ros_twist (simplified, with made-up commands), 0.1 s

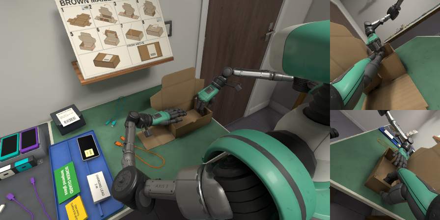R 488 -107 889, 3 8 -100, 2 100 8, 8, tips 15 35 124, 23 59 124, 6 58 124, -10 42 58, -22 41 53. L 502 81 850, -11 -47 -88, -2 88 -47, 28, tips 51 -105 74, 26 -143 97, 5 -154 102, -17 -144 97, -40 -123 85. Base. Camera -32 432 1502, 66 -39 -64, -52 -86 -2

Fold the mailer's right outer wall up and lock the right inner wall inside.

right_twist: {linear: {x: 0.001, y: -0.003, z: -0.008}, angular: {x: 0.00, y: 0.00, z: 0.00}}
right_gripper: {position: 0.005}
right_thumb: {thumb_x: 0.000, thumb_y: 0.000, thumb_z: 0.000}
right_index: {index_x: 0.000, index_y: 0.000, index_z: 0.000}
right_middle: {middle_x: 0.000, middle_y: 0.000, middle_z: 0.000}
right_ring: {ring_x: 0.000, ring_y: 0.000, ring_z: 0.000}
right_little: {little_x: 0.000, little_y: 0.000, little_z: 0.000}
left_twist: {linear: {x: -0.006, y: 0.000, z: -0.010}, angular: {x: 0.00, y: 0.00, z: 0.00}}
left_gripper: {position: 0.029}
left_thumb: {thumb_x: 0.012, thumb_y: 0.006, thumb_z: -0.002}
left_index: {index_x: 0.000, index_y: 0.000, index_z: 0.000}
left_middle: {middle_x: 0.000, middle_y: 0.000, middle_z: 0.000}
left_ring: {ring_x: 0.000, ring_y: 0.000, ring_z: 0.000}
left_little: {little_x: 0.001, little_y: 0.017, little_z: 0.004}
cmd_vel: {linear: {x: 0.000, y: 0.000}, angular: {z: 0.00}}
